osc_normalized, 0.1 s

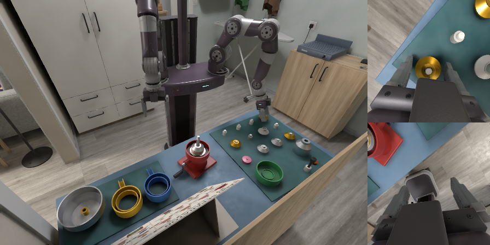R 310 -243 211, 14 -3 -99, -21 -98 0, 94. L 305 418 32, 30 28 -91, 68 -73 0, 70. Base. Camera 1025 -317 740, -74 21 -64, 29 96 -1

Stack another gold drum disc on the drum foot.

[0.000, 0.000, 0.000, 0.000, 0.000, 0.000, -1.00, -0.001, -0.002, -0.005, 0.000, 0.000, 0.000, -0.49, 0.000, 0.000, 0.000]
